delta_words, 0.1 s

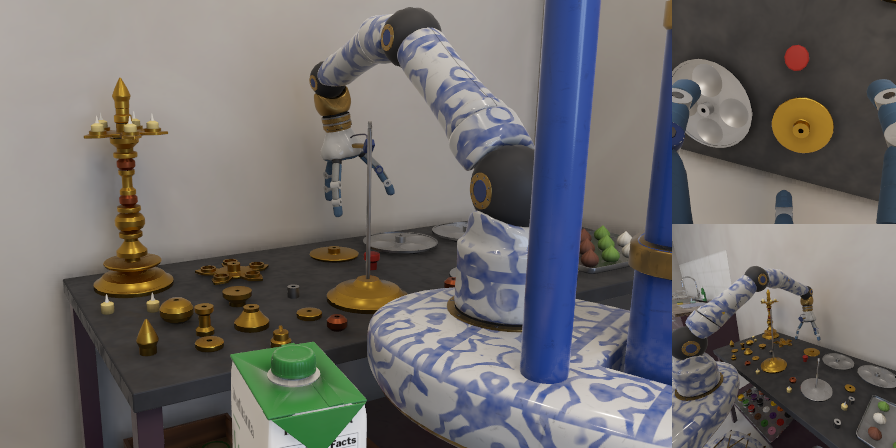R 35 301 1464, 20 98 5, -97 21 -13, 142, tips 0 -82 147, 71 41 147, -71 41 147. Base. Camera 443, 0 24 97, 100 0 0

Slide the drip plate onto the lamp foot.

R left 1 down 44 away 22 tipnear 1 cw 10 tipleft 7t500500500m500500500 B500500500
